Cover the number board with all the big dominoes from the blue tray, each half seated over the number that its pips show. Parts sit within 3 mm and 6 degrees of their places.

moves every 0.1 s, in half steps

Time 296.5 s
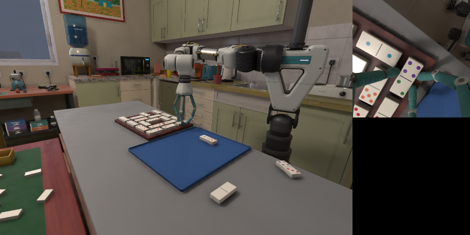C517 R506570470500600500570500428029t500470699i513511698m487510698e516480557

R502490500t500498500m497500500
R504482500t500498500i503501500m497501500
R506464498500498500500t500496500i505501500m496501500
R512452490500494500500t500498500i503501500e500508500
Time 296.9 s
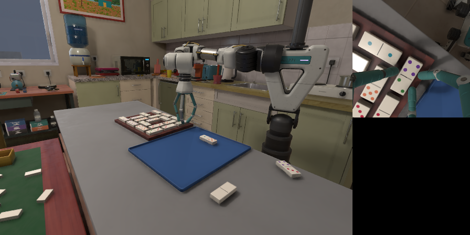C517 R506567470500600500570500429036t500467699i517512698m483512698e517480557

R530444468500488500500t500501500i506502501m494503501
R551446443500482500500i507503501m493503501
R573456417500476500500t500503500i508503501m493503501
R589470401500472500500m495501501
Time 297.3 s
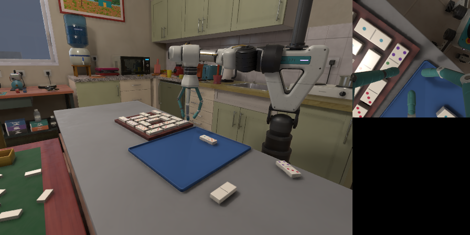C517 R512560463500600500575500434044t500468699i523514699m477514698e511483552

R597482391500470500500m497501501
R601490389500470500500
R601494387500470500500
R603496387500470500500e428556325
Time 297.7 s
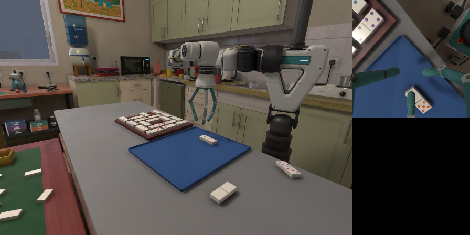C517 R528558444500600500586501449047t500469699i526515699m474515699e496493529

R603498387500468498500
R603498387500468498500
R603498387500468500500
R603498387498470500500
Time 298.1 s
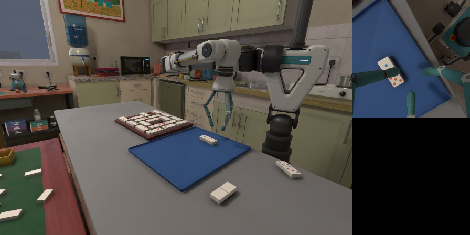C517 R544558427500600501594500465047t500469699i526515699m474515699e489501497

R603498387498470500500e510526314
R603496387498470500500e522514324
R603496389498470500500e532488332
R603496389498470500500e542482341
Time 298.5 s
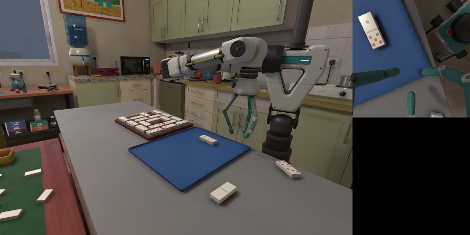C517 R558558411500600501598500478047t500469699i526515699m474515699e492504466

R601498389498470500500e550484351
R601500389500470500500e560494357
R601506389498470500500
R599514391498470500500
